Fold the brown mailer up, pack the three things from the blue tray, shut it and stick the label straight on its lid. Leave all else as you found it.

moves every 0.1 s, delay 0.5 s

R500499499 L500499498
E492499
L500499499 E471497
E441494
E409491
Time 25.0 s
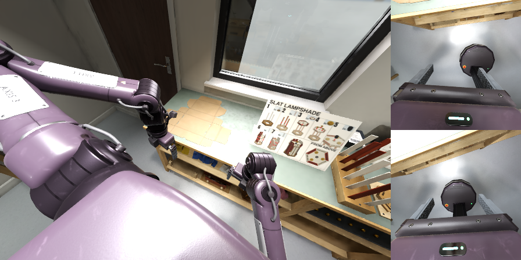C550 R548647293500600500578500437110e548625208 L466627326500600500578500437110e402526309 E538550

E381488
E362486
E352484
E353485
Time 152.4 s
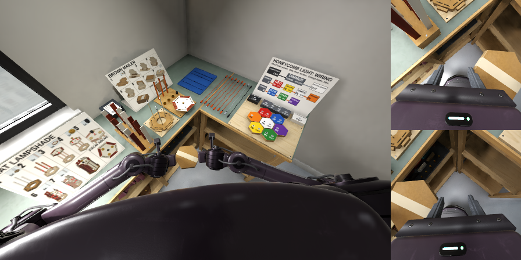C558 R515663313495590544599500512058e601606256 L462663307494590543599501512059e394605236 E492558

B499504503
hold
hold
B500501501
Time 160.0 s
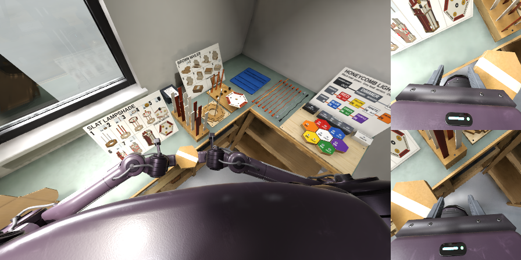C558 R515663313495590544599500512058e601606256 L462663307494590543599501512059e393605236 E492558

B499504502
hold
B500501501
hold
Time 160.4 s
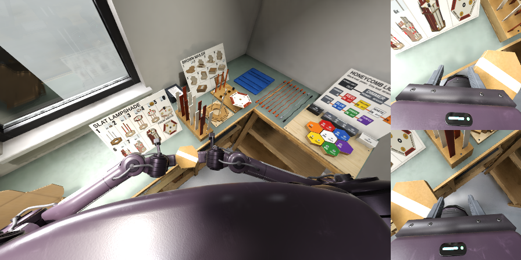C558 R515663313495590544599500512058e601606256 L463663307494590543599501512059e394605236 E492558

B500503502
B499505503
B499506504
B499507505
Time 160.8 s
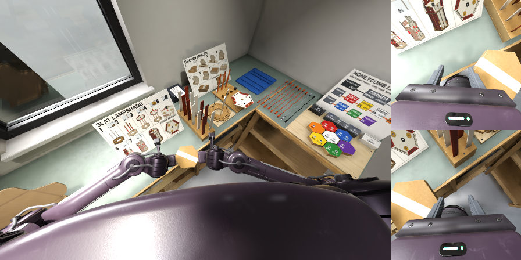C558 R515663313495590544599500512058e602606256 L463663307494590543599501512059e394605236 E492558

B499509505
B498509506
B498509506
B498510506
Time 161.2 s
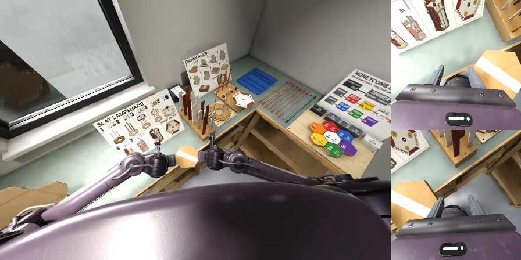C558 R515663313495590544599500512058e600606256 L462663307494590543599501512059e393605236 E492558

B498510506
B498509507
B499509506
B499509505
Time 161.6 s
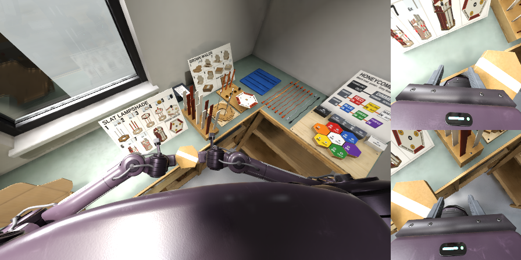C558 R515663313495590544599500512058e601606256 L462663307494590543599501512059e394605236 E492558

B499507505
B499506504
B499505503
hold
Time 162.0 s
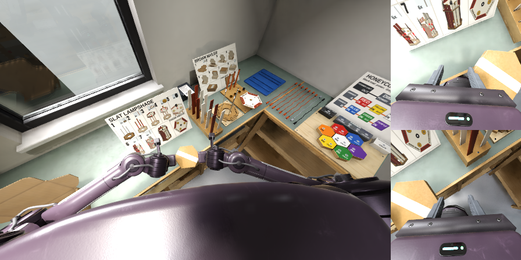C558 R515663313495590544599500512058e601606256 L463663307494590543599501512059e394605236 E492558

B500501501
B500501501
B500502501
B499503502
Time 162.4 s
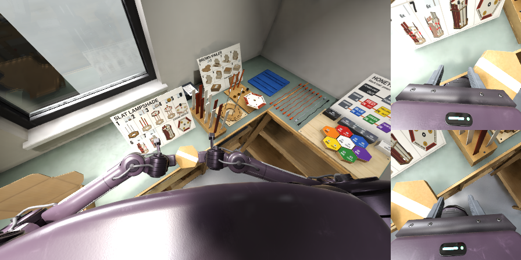C558 R515663313495590544599500512058e602606256 L463663307494590543599501512059e394605236 E492558

B499505503
B499507504
B499508505
B498508506
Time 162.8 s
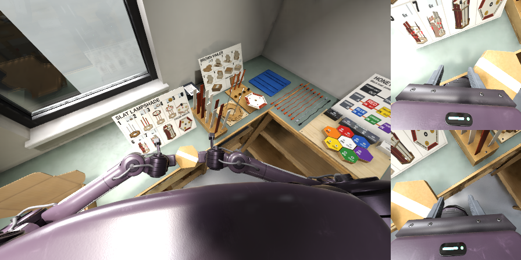C558 R515663313495590544599500512058e601606256 L462663307494590543599501512059e394605236 E492558

B498509506
B499510506
B499510506
B498509506
